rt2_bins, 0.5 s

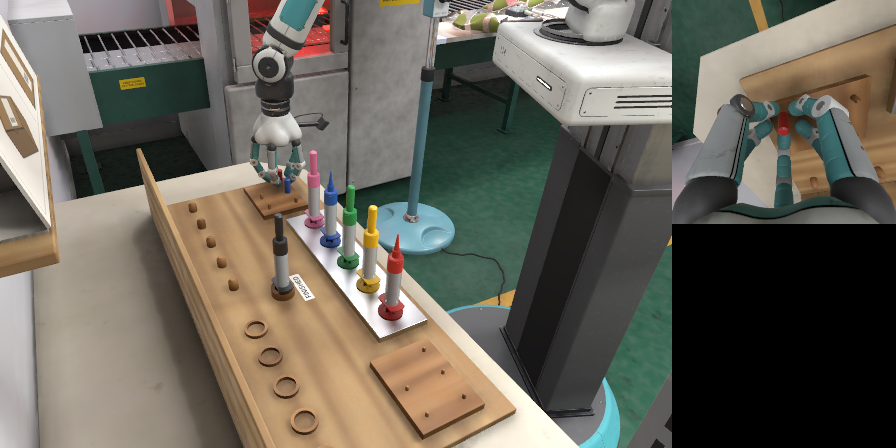R 599 -115 45, 0 0 -100, 75 66 0, 30, tips 0 -23 147, 22 -7 147, 14 18 147, -13 19 147, -22 -7 146. Base. Camera 554 879 588, -7 -82 -56, -100 8 1

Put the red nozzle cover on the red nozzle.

0 128 128 126 128 128 128 235 128 135 128 121 131 128 123 122 128 133 121 128 134 130 128 128 128 128
